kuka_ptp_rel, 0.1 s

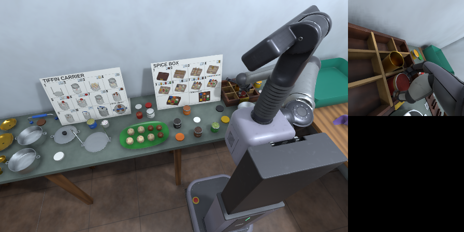R joints 107 45 44 107 -121 -75 131, 496 -240 66, 0 0 -100, 50 -87 0, 40, tips 13 13 104, 20 65 105, 6 65 105, -8 35 47. Torso joints 755. Base. Camera -264 340 916, 62 -11 -78, -20 -98 -2

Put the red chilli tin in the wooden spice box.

GRIP(41.9)
SET_thumb({thumb_x -0.1, thumb_y -3.3, thumb_z 0.0})
SET_index({index_x -0.1, index_y 2.1, index_z 0.0})
SET_middle({middle_x 0.0, middle_y 2.1, middle_z 0.1})
